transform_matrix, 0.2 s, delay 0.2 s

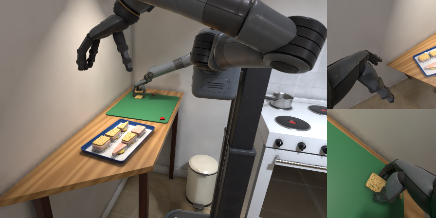R 515 -594 25, 0 0 -100, 99 -11 0, 52, tips 17 11 124, 27 80 125, 6 79 125, -13 40 67. L 360 365 465, -1 0 -100, -100 0 1, 96, tips 17 13 122, 29 -106 123, 6 -107 125, -18 -107 121. Base. Camera 127 940 603, 12 -91 -40, -99 -15 5
right matrix: 0.110 0.994 0.000 0.515 0.994 -0.110 -0.002 -0.594 -0.002 0.000 -1.000 0.025; gripper: 0.052; thumb: 0.017 0.011 0.124; index: 0.027 0.080 0.125; middle: 0.006 0.079 0.125; ring: -0.013 0.040 0.067
left matrix: -0.001 -1.000 -0.007 0.360 -1.000 0.001 0.002 0.365 -0.002 0.007 -1.000 0.465; gripper: 0.096; thumb: 0.017 0.013 0.122; index: 0.029 -0.106 0.123; middle: 0.006 -0.107 0.125; ring: -0.018 -0.107 0.121
base: 0.000 0.000 0.000

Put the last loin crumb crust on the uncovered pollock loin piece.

right matrix: 0.111 0.994 -0.007 0.513 0.994 -0.111 0.000 -0.595 0.000 -0.007 -1.000 0.022; gripper: 0.035; thumb: 0.017 0.016 0.123; index: 0.026 0.075 0.125; middle: 0.006 0.075 0.124; ring: -0.013 0.040 0.066
left matrix: 0.001 -1.000 -0.006 0.360 -1.000 -0.001 0.005 0.365 -0.005 0.006 -1.000 0.465
